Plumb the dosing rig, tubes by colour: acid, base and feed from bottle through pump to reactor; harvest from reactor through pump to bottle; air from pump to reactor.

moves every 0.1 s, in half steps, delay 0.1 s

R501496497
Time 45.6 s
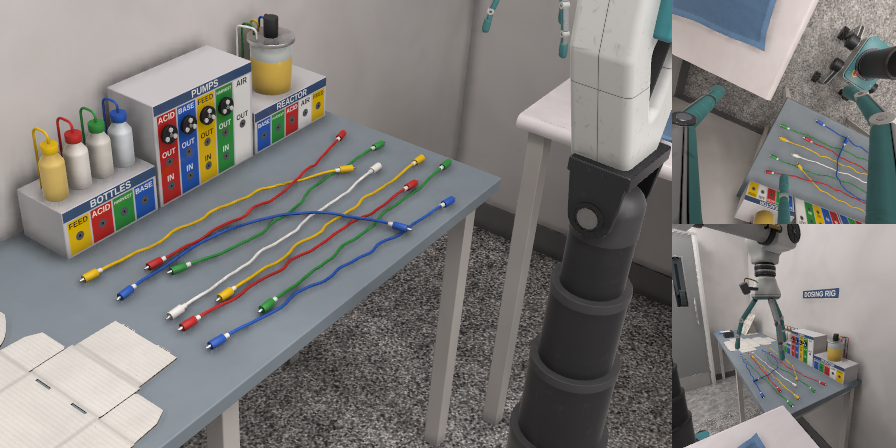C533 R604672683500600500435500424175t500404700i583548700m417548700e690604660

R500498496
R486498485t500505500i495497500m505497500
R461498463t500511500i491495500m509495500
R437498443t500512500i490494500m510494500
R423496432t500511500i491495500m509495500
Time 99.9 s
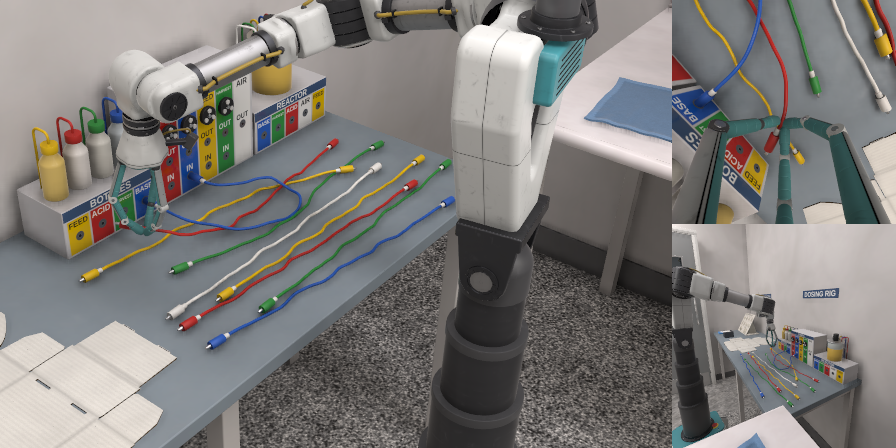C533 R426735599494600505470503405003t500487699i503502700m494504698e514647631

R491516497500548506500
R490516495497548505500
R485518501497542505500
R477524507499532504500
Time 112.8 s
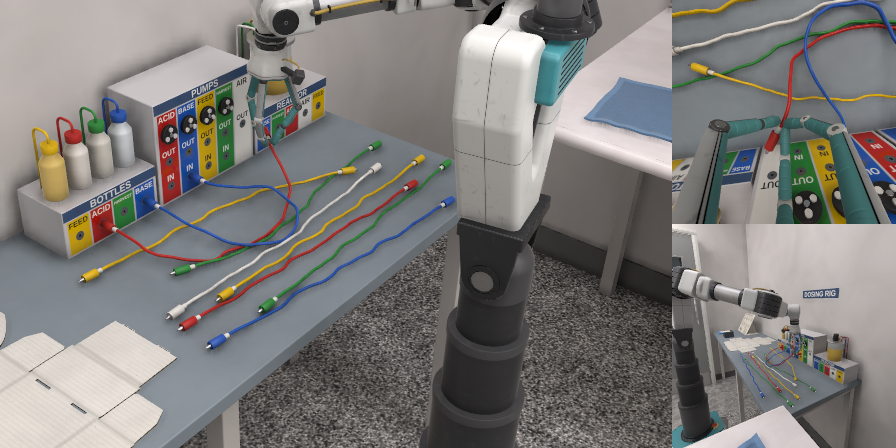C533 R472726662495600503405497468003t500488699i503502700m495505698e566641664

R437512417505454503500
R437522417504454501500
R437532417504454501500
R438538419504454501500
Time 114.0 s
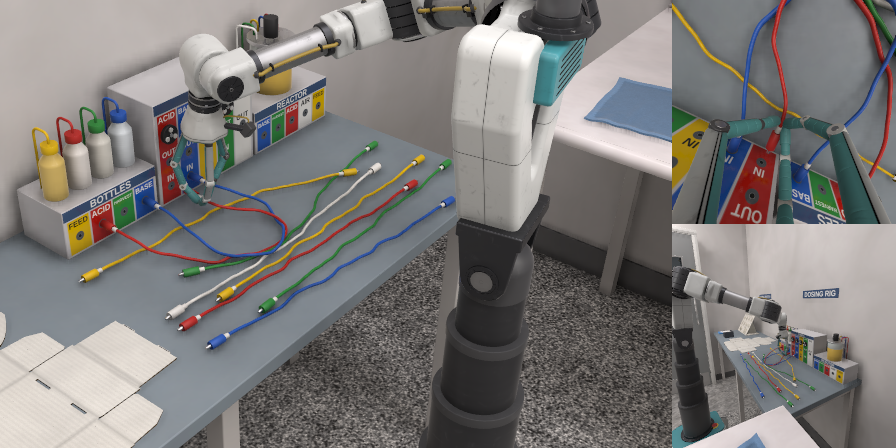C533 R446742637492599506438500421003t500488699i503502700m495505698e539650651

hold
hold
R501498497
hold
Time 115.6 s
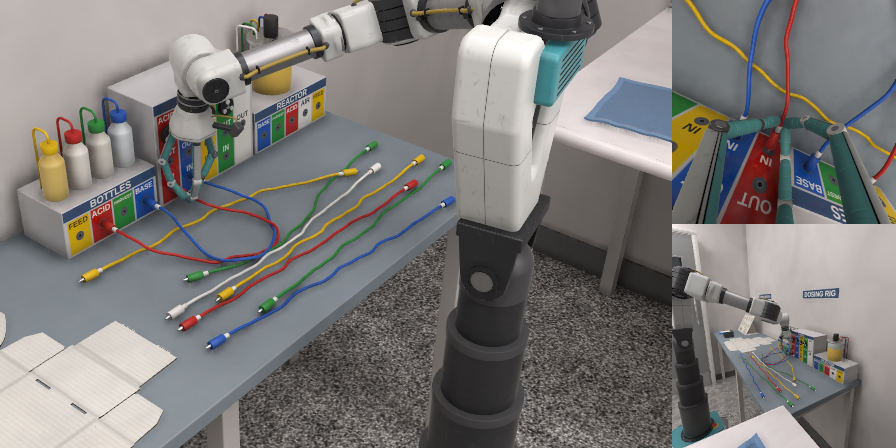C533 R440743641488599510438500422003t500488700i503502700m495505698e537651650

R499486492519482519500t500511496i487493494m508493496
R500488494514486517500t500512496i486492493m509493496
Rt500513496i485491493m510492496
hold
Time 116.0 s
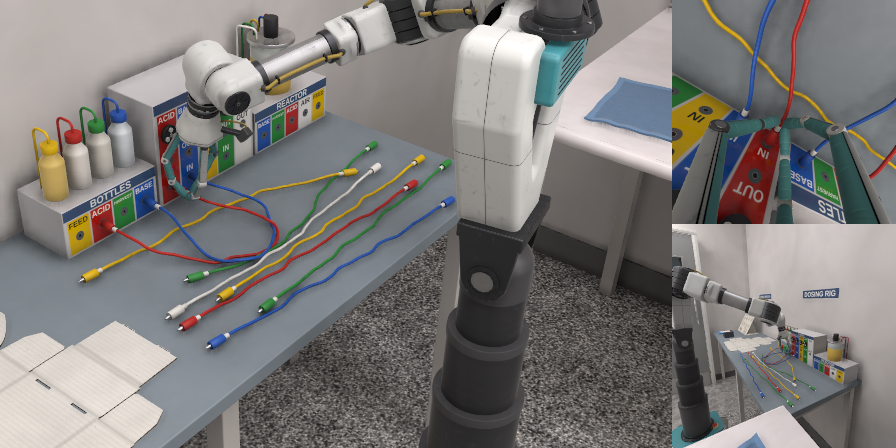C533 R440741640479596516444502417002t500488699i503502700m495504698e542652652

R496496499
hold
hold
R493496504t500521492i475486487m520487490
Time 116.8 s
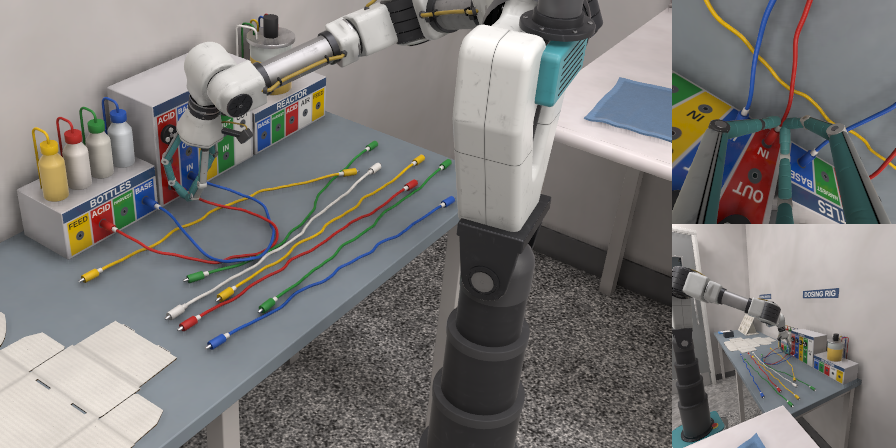C533 R439742641479596516444502417000t500488699i503502699m497504697e541652651

R479488513
R479488513
hold
hold
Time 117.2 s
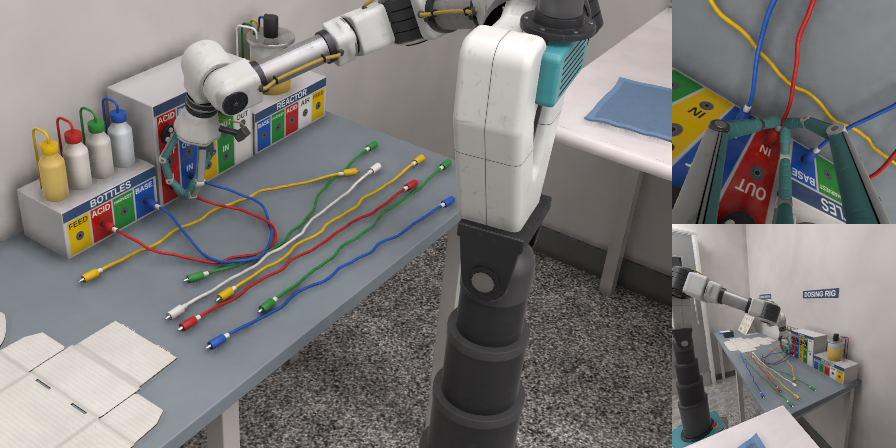C533 R438742642479597516444501417000t500489699i503502699m498504697e540652651

hold
R494494502t500531486i462478476m531480481
R501496497t500524490i470483483m523484488
R506498494t500520492i475486487m518488491
R506500494t500517494i479488490m514490494
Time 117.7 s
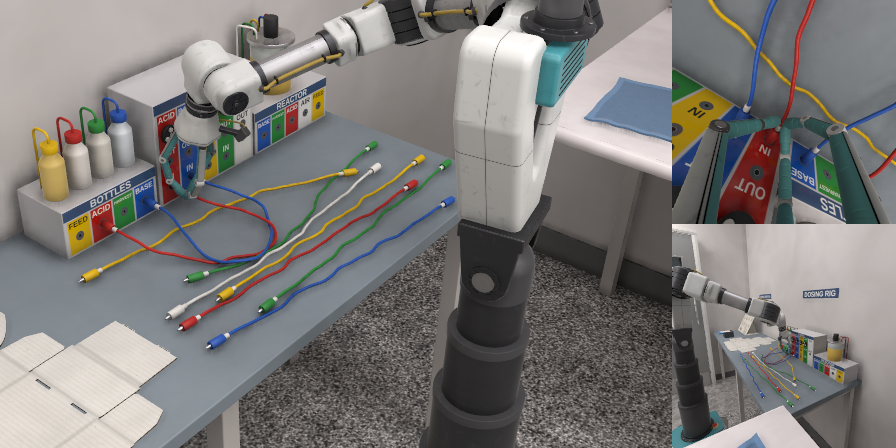C533 R438741641479596516444501417000t500488699i503502699m497504697e541652651

R506500494t500514495i482490492m511492495
Rt500513496i485491493m510493496
Rt500511496i486492493m508494496
Rt500509497i489494495m506495498
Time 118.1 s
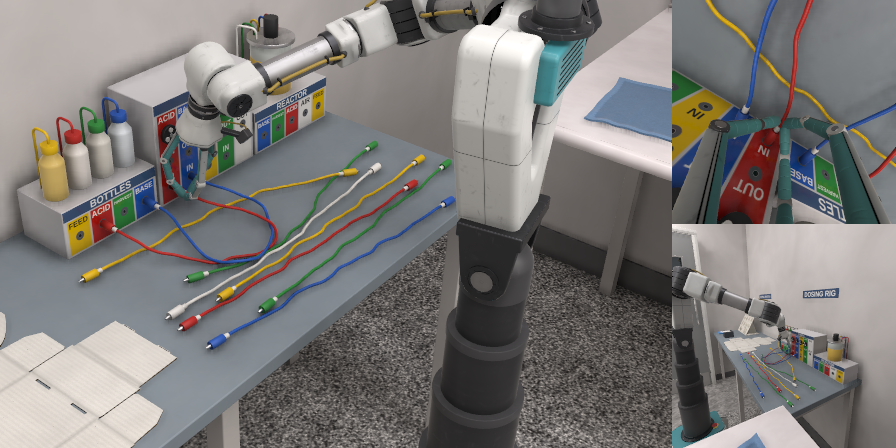C533 R439742641478596516445501417002t500488699i503502700m495504698e542652652

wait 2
R501498497t500508498i491495496m505496498
R499498498t500501499i500500498m498500500
Rt500494500i511506500m490504501
R501496496t500492500i514508500m488505501
R502486493t500492501i515507501
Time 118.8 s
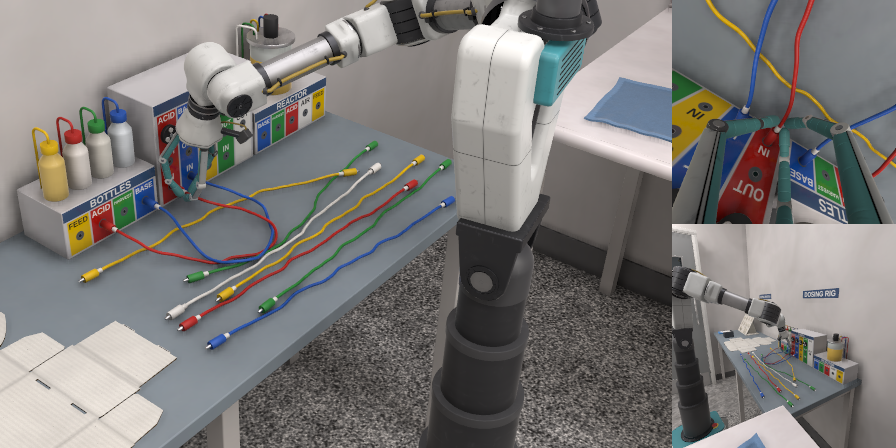C533 R439742641478596516445501417022t500481699i514509699m485509699e542652652

R503472491502496499500t500497500i507503500
R501460485503488495500i502501500m499501500e494474506
R497456478504478492500
R490464470503468489500i499500500
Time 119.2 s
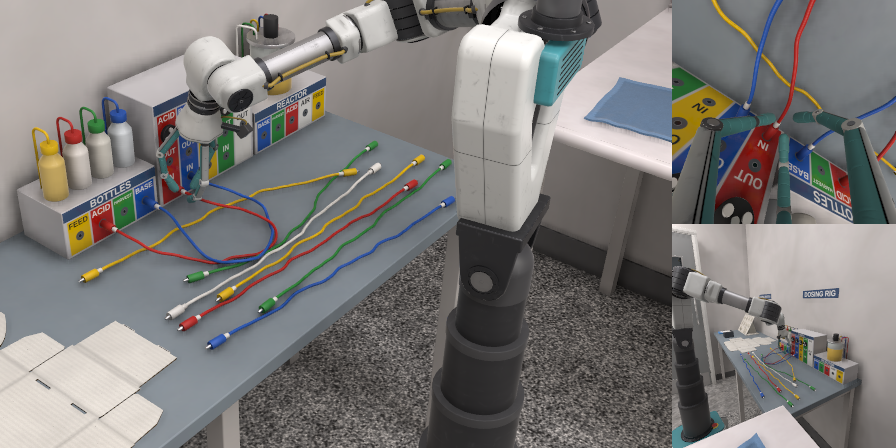C533 R439736638479596516451504413028t500480699i518511699m483510699e541649652

R484476465504458488500
R479486463504454486500
R477492461504452486500
R476494459504452486500
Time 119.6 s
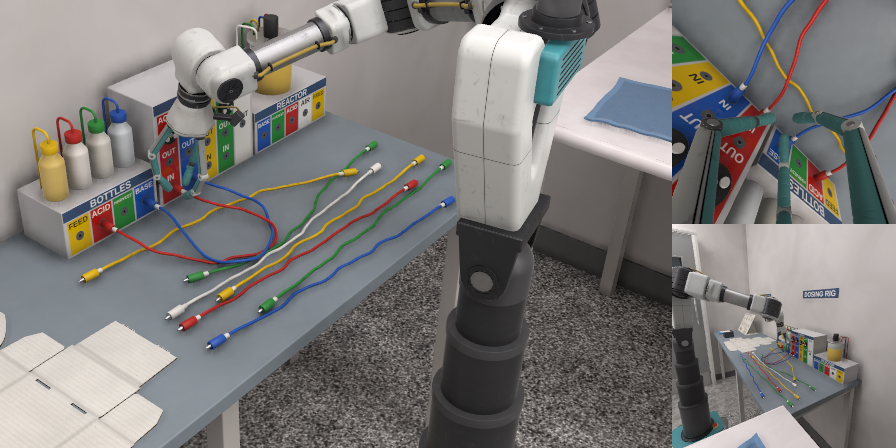C533 R436734633483598513476509403028t500480699i518510699m483510699e535646650

R478498459502452487500
R478496459502450487500
R477498461503450489500
R477496461503450489500
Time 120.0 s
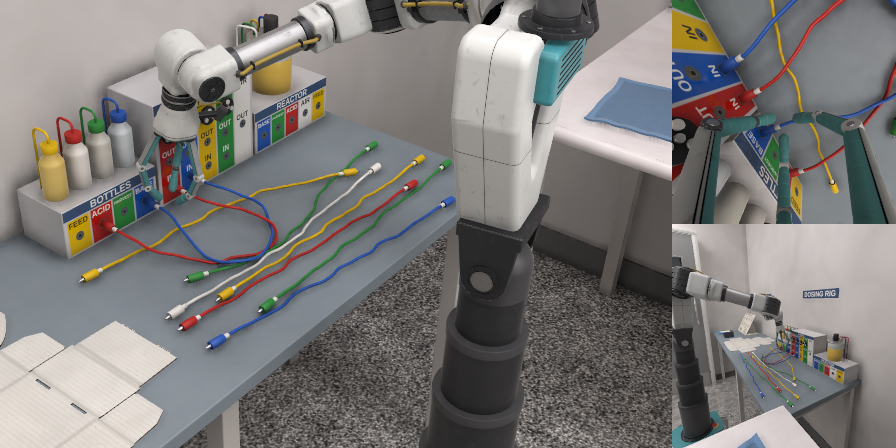C533 R432734626487599510504511401028t500480699i518510699m483510699e529644646

R477496461501452489500
R476496459501452489500
R478498459501450489500e458486469
R478498459499450490500
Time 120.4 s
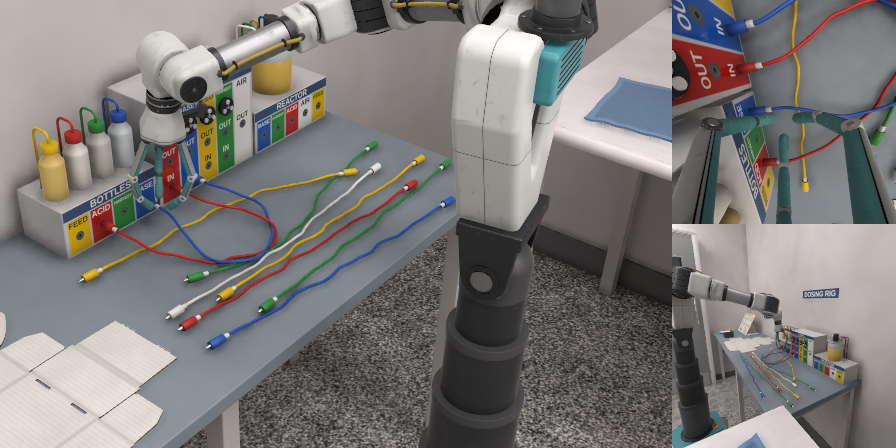C533 R429734620490599507529510405028t500480699i518510699m483510699e522643641

R477496461499450490500
R477496461499450490500
R478498459499450490500
R478498459498450492500
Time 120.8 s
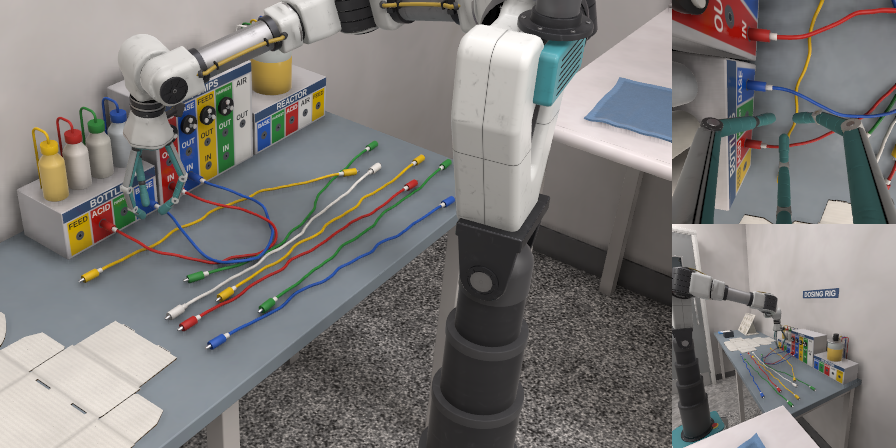C533 R425734613495600504558506419028t500480699i518510699m483510699e516641636

R477498461498450492500
R477500463496452493500
R477502463496454493500
R483504468496462495500
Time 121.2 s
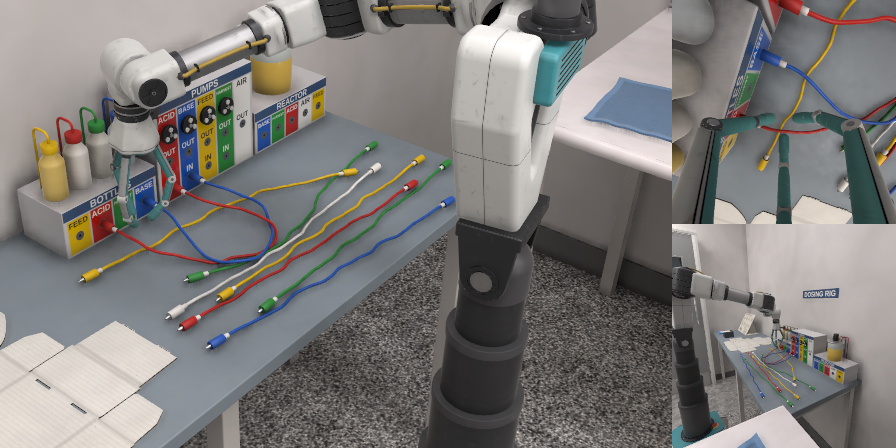C533 R421735608498600501576502436028t500480699i518510699m483510699e510641629

R488504477499470496500
R495504485499482498500
hold
hold
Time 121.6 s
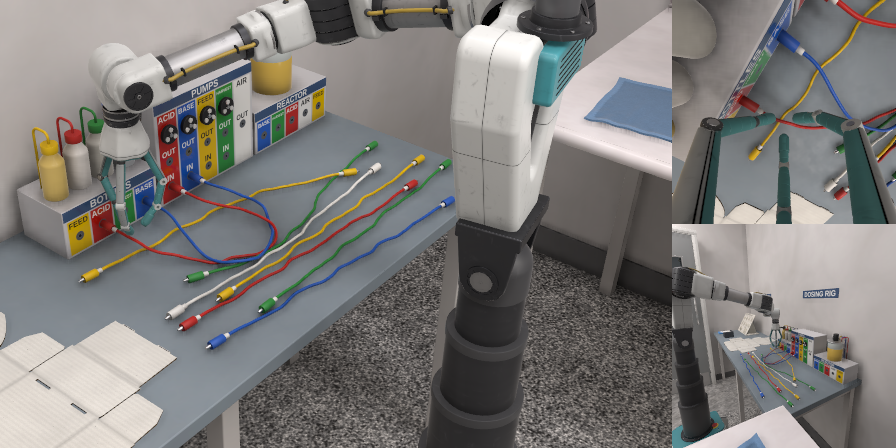C533 R420736605500600500584500446028t500480699i518510699m483510699e507642626

hold
hold
R490506482500502500500
R479518463500504500500
R462534435500506500500
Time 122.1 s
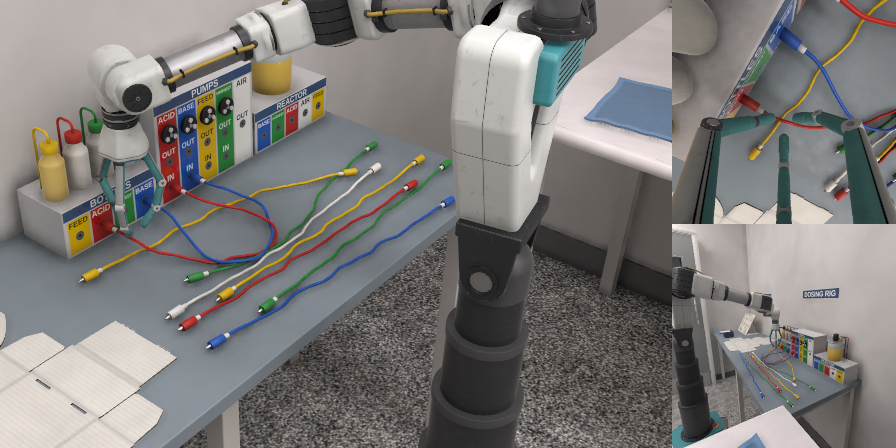C533 R418737603500600499584500446028t500480699i518510699m483510699e506643623

R452544419503510501500e451524396
R456550424
R466548440503508501500
R482540464
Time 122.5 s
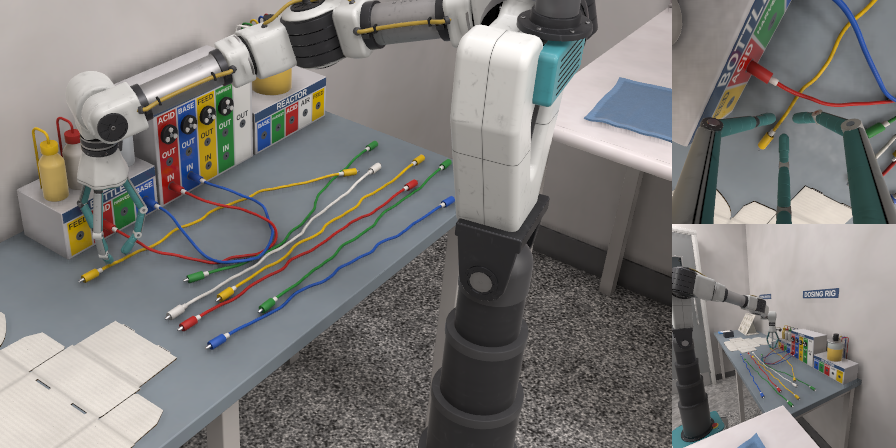C533 R411745591500600500582500442028t500480699i518510699m483510699e499647607

R492530482t500503500i498499500m502499500
R498518494t500505500i496497500m504498500
Rt500505500m504498500
Rt500505500i496498500m504498500
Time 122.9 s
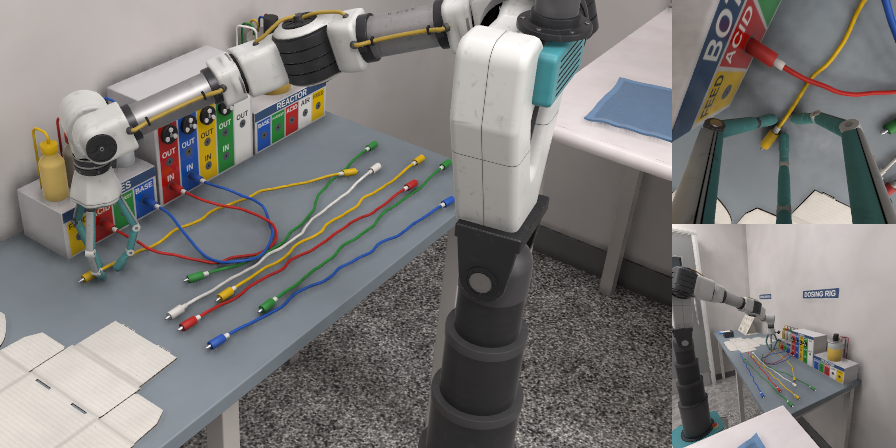C533 R410749589500600500581500441020t500484699i514508699m486509699e498649601

R503504497t500505500i496498500m504498500
Rt500505500i496498500m504498500
Rt500505500i496498500m503498500
Rt500505500i496498500m503498500
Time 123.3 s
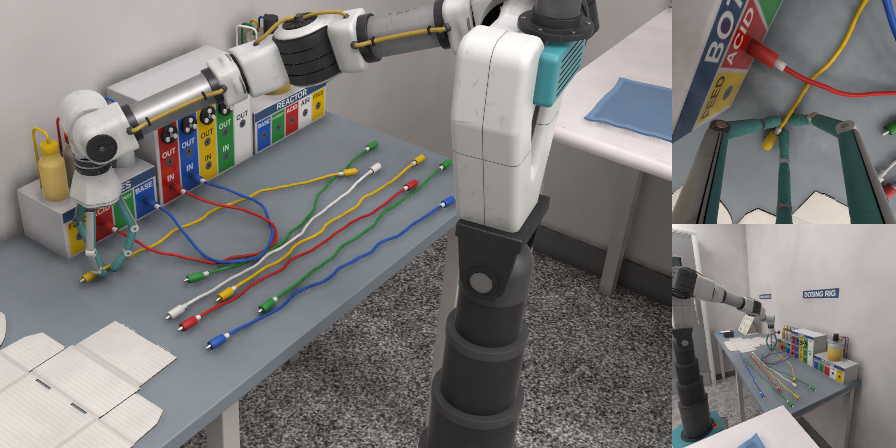C533 R410749590500600501581501441012t500489700i511507699m490507699e498649601

R503500497t500505500i496497500m504497500
R505488496t500506500i496497500m499500500
R505472496t500507500i495496500
R505456496t500502499i494496499
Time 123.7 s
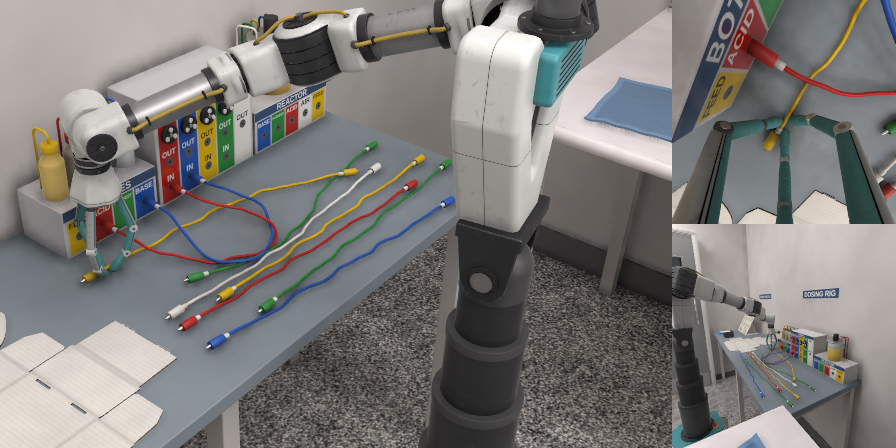C533 R410747589500600500581500441010t500492701i510507701m490509700e498648602

R503448497i493495499
R503460497t500506498i496497498m500497500
Rt500511497i492495496m506495498
hold
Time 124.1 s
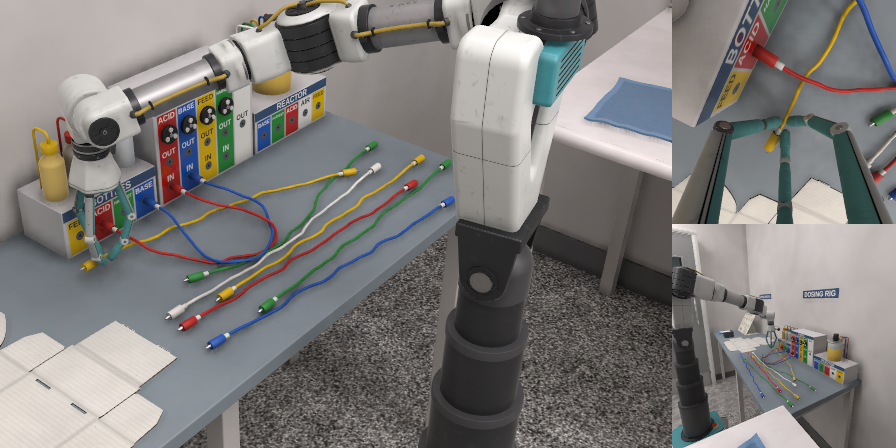C533 R410741589500600500581500441008t500492701i508507701m490509700e498645606

R501496497i492493496
Ri492493496m505494497
Rt500509497
R501496497500502500500i491493496m506493497
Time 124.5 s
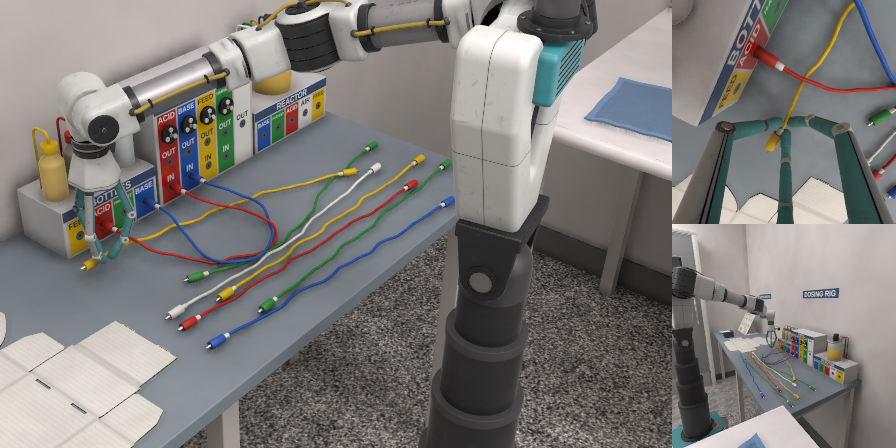C533 R410741589500600500581500441008t500493700i508507700m491509699e498645606

R503494497500510500500t500510497
R503490497501520502500
R506486498501532502500m507493497
R508482498501542504500i490492495e502490518
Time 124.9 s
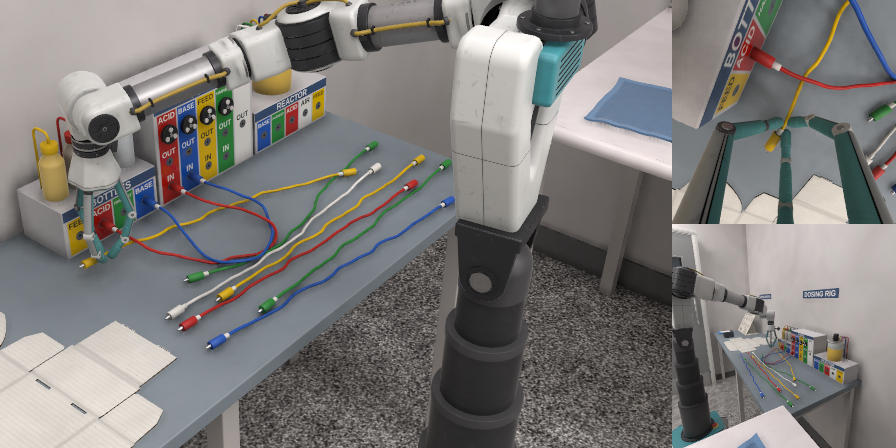C533 R410740589499600500575501434007t500493700i508507700m491509699e499645607

R508482498501548504500t500510496
R508480498503550503500m507492497
R508480498501550502500i489492495
R507480496501550502500t500511496m508492496
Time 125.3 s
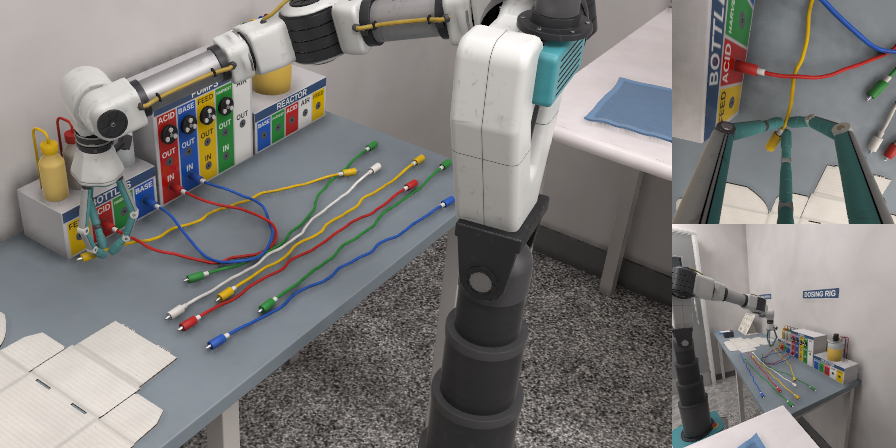C533 R411737589498600502554503416007t500493700i508507700m491509699e500644611

R506482498501552504500i489491495
R508484498501552504500m508491496
R508486498501550504500i488491495
R510490497501550504500t500512496m508491497
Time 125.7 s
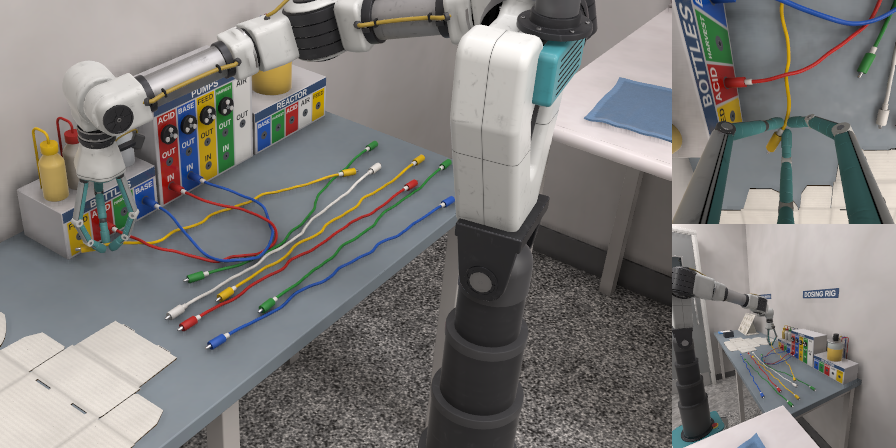C533 R412735590496600503527504404007t500493700i508506700m492509699e501644614

R510494497499550504500
R512496498499550504500i487491494m509491496e506502513
R510498499499550504500m509490496
R510500497499550504500i487490494
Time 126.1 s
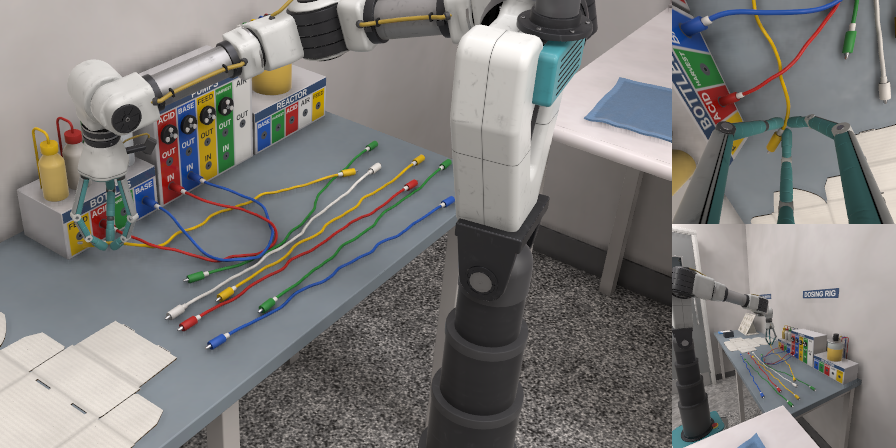C533 R413735590495600504499504400006t500493700i508507700m492509699e503644616

R510504497499550504500
R510508497499552504500t500513496i486490494
R510510497499552504500t500513495m509490495
R509510495499550504500
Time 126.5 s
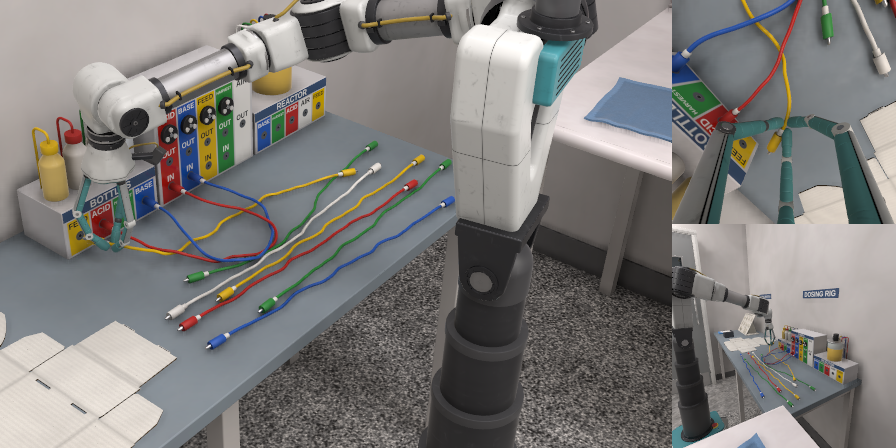C533 R414736590494600505470503405006t500494700i508507700m493509699e504646618

R508510498499548504500
R501514502499544504500t500514495i485489493m509489496
R490522509499536504500
R483524514499524503500
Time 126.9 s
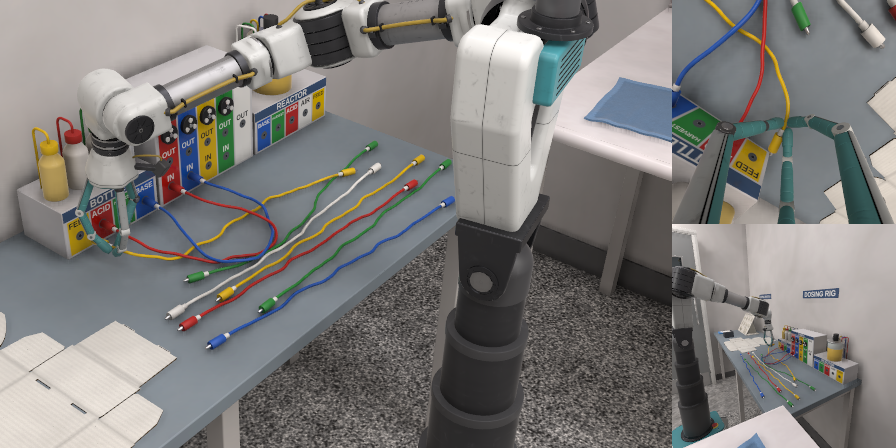C533 R414739591493600506445501417005t500494700i508506700m494510698e505649617

R480522515499514503500m509489495
R483516514
R490508508501502502500
Rt500512495i487490494m505490497
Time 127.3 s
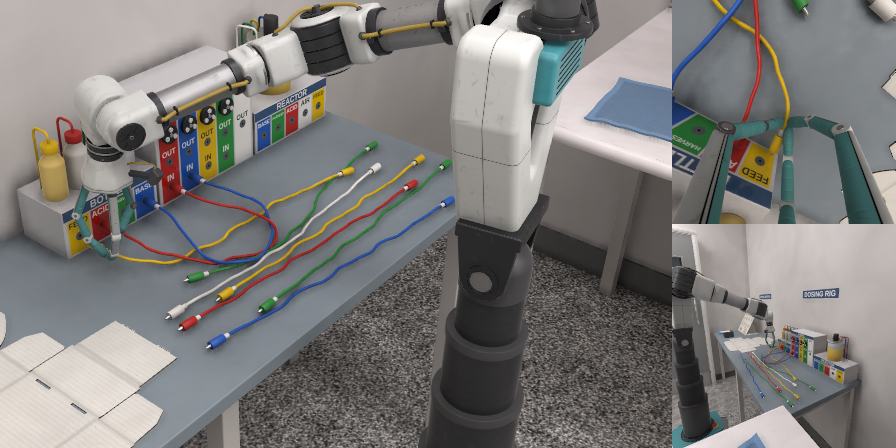C533 R411742593492600506442500419003t500494700i508506700m500508696e504651614

Rt500509497i491493496m498494500
R501498497t500508498i492494497m496495501
hold
hold
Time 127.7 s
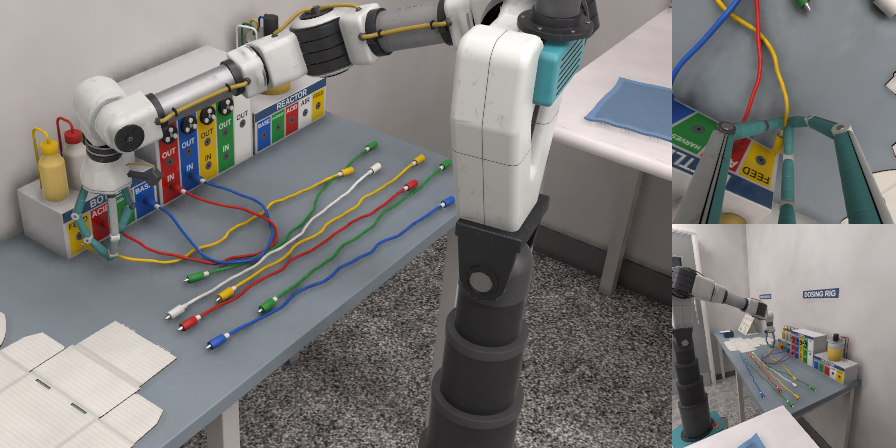C533 R411742593492599506442500419003t500494700i508506700m499508697e504651614

hold
R499498504500506500500
R496498514500510500500
R494498519498514501500
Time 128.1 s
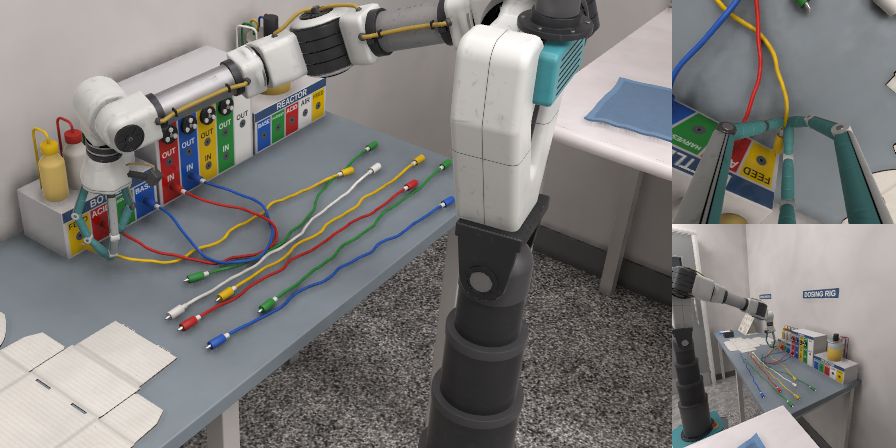C533 R411742594492599507439500421003t500494701i508506701m499508697e504651614

R494498521499516503500
R496498514
hold
R501498502500502500500
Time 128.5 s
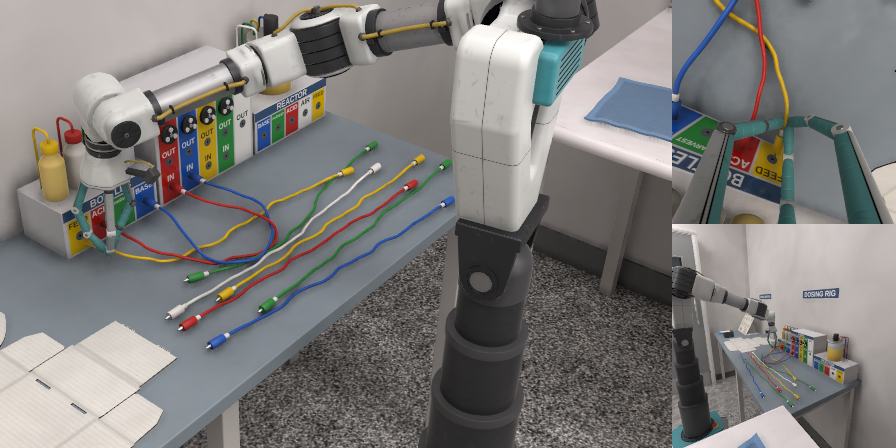C533 R410742597492599506434499425003t500494701i508506701m499508697e504651614

Re495494497
hold
hold
hold
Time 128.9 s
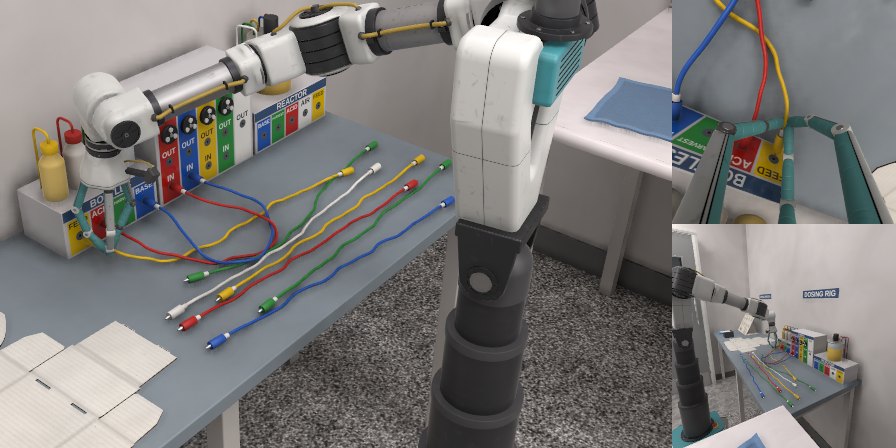C533 R410742597492599506434499425003t500494701i508506701m499508697e504650614

hold
R497496499
R494496502500502500500
R489496506
R488496508
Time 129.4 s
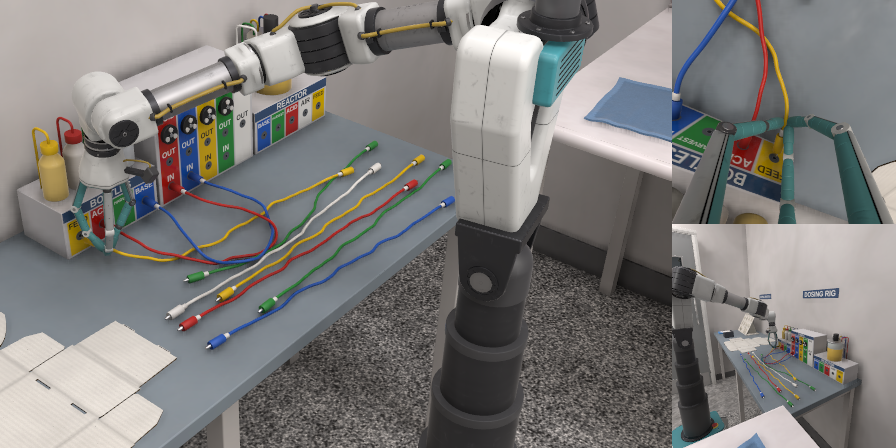C533 R409742598492600506434499425003t500494701i508506701m499508697e503650613

R490496508503498501500
R492496502503496503500t500509497
R492492496506492506500i491493496m497494501
R491490492509486510500t500511496i489492495m498493500
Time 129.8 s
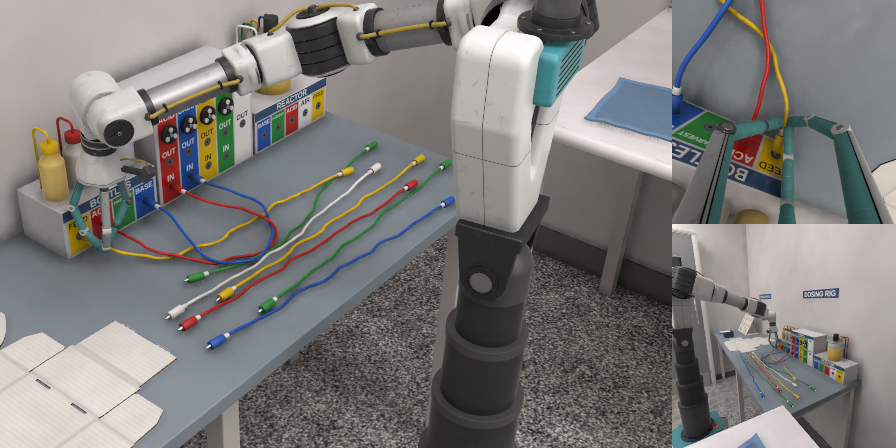C533 R408742598490599507436500423003t500493701i508506701m500508697e502650612

R492490488514482512500t500512495i488492494m500492499
R494490487515480514500t500513495i486491494m501492498
R495492491512484511500t500514495i485490494m503491498
Rt500516494i484489492m504491497
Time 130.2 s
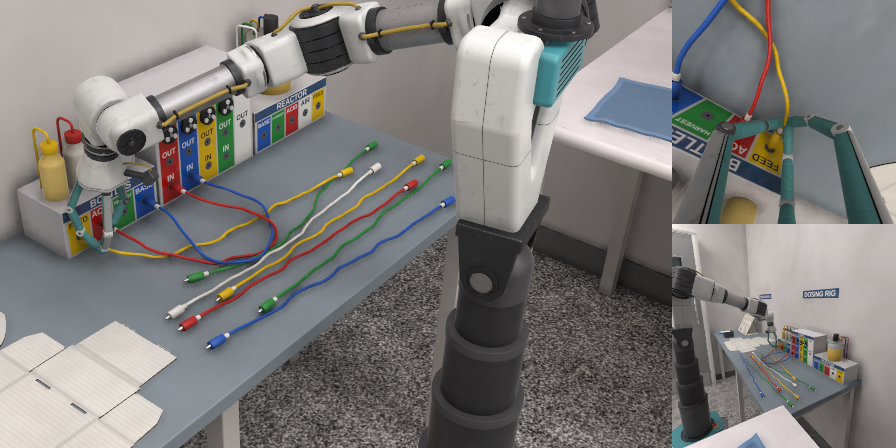C533 R406741597484598513443501418003t500493700i508506700m499507697e504650615

R497494499
Ri484489493
hold
hold
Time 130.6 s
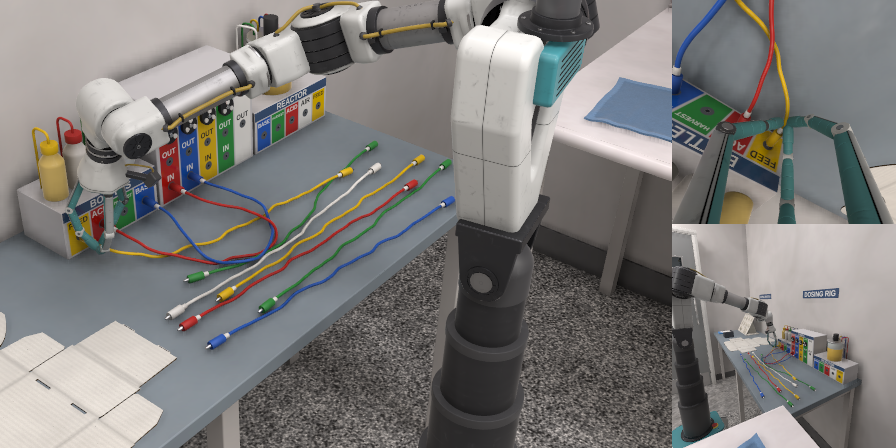C533 R406741596483598513444502417003t500493700i508506700m500507697e504650615

R495496504t500520492i478486489m510487494
R494496506t500522491i476485488m512486493
R490496508
R489494510i475484488
R487494513
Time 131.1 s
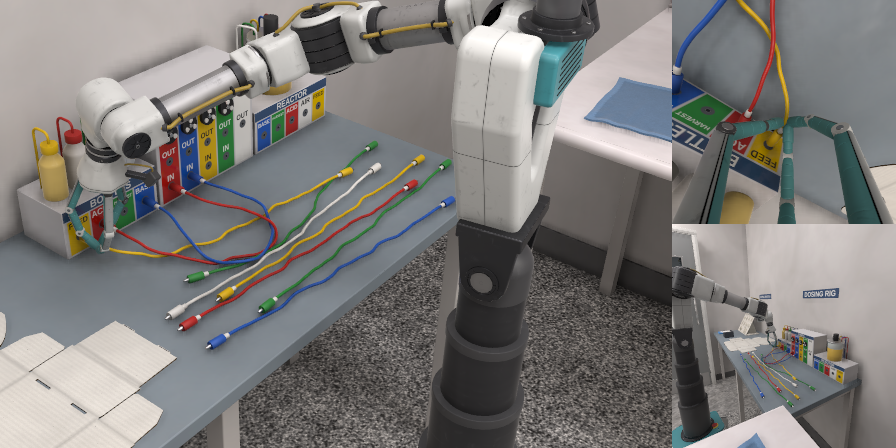C533 R406741597483598513445502417002t500494700i508506700m501506696e504650615

R485492513
hold
hold
hold
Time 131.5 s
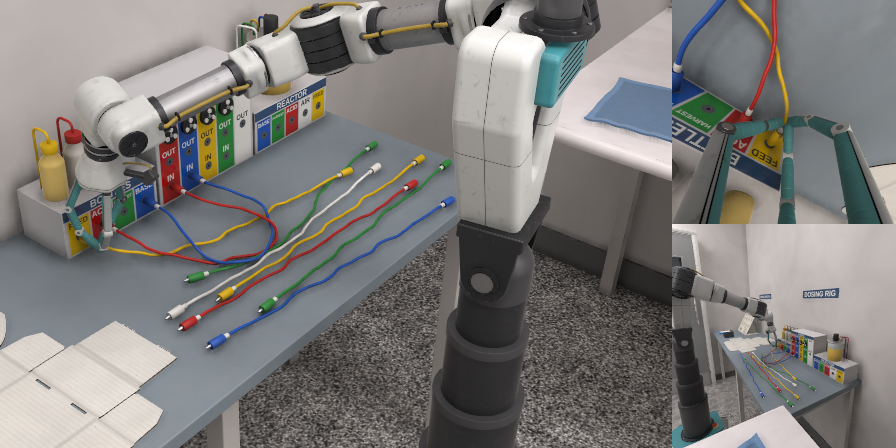C533 R405741597483598513445502417002t500494700i508506700m502506695e503650614

hold
R494496506
hold
R497496503t500519492i479487490m506489496
R501496497t500517494i482488492m503491498
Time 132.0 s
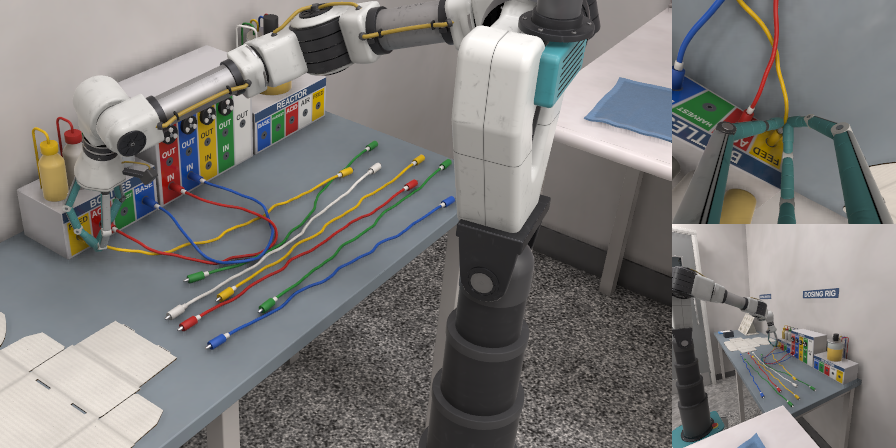C533 R405741598483598513445502417002t500494700i508506700m502506695e503650614

R504496494t500515495i484489493m502492499
R506498492t500514495i485490494m500493499
R506498492t500511496i489492495m497495501
hold
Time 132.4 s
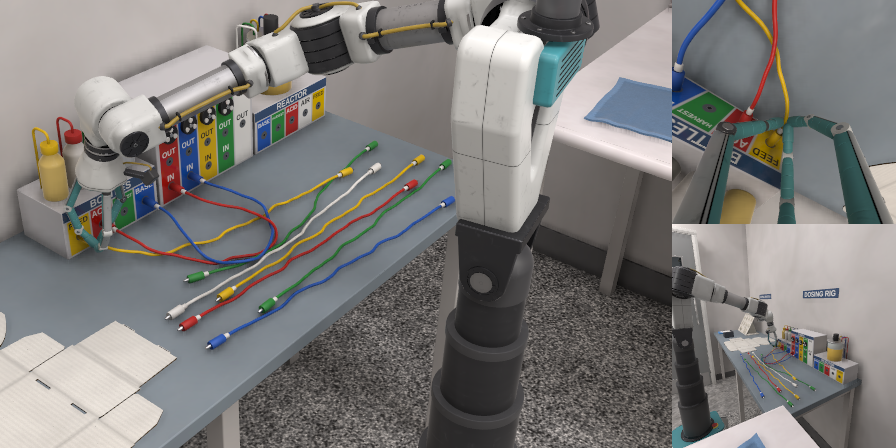C533 R405741597483598513444502417002t500493701i508506700m502506695e504650615

Rt500511496i490493496m496496501
hold
Ri489492495m497495501
hold
Rm498496501
Rt500506497i494495497m494498502
R501496497t500495498i503501498m487502503
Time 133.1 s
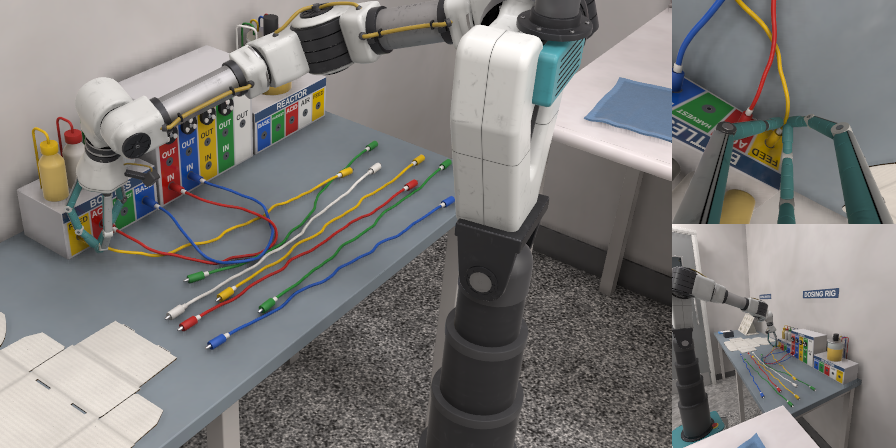C533 R406741597482597514444502417002t500492701i508506700m501506696e504650615

Rt500488499i509504499m482504504
R501494497t500488499i510505500m482505504
R506486500m488504502
R513476502500504500500i503501500m495502501
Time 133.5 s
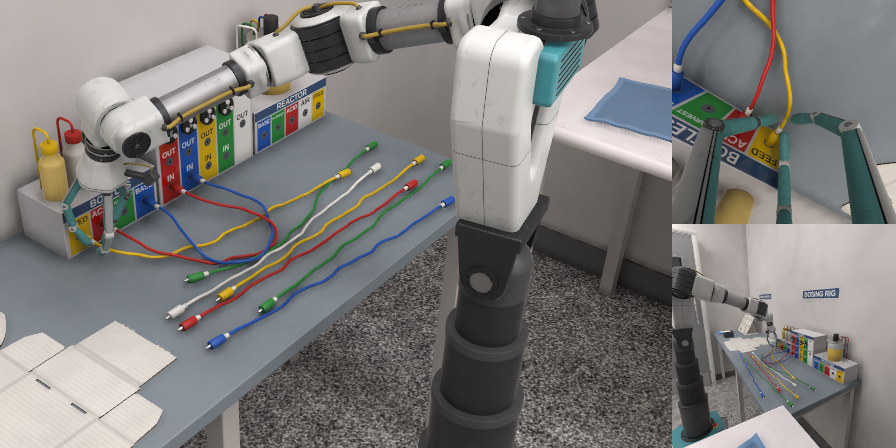C533 R406740597482598514444502417029t500479699i518510700m481510700e504650615

R530466513496514501500m499500500
R549462528494526502500m502500500e533486563
R567468543490536501500t500501500e549490579
R579478554490544501500
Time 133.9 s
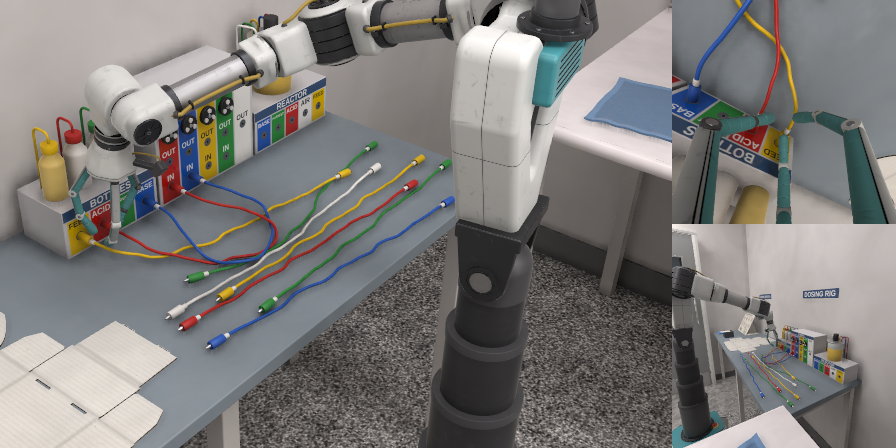C533 R414735602483598513433498426028t500479699i518510699m482511700e509648625

R587490560487548500500
R589496561489548499500
R588498562489550499500
R588498562489550499500
